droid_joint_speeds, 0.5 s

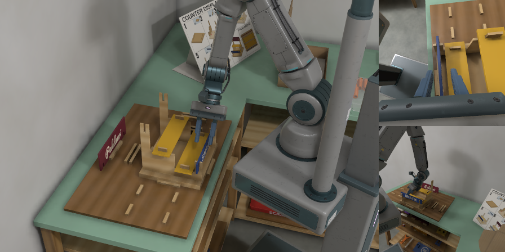R joints -8 30 -6 138 58 40 -165, 345 124 137, -20 49 -85, 92 38 0, 34. Torso joints 561. Base. Camera -426 1151 1170, 50 -62 -61, -77 -63 1

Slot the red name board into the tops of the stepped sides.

[-0.19, 0.02, -0.10, -0.58, -0.31, 0.38, 0.62, 0.69, 0.001, 0.000, 0.000, 0.000]
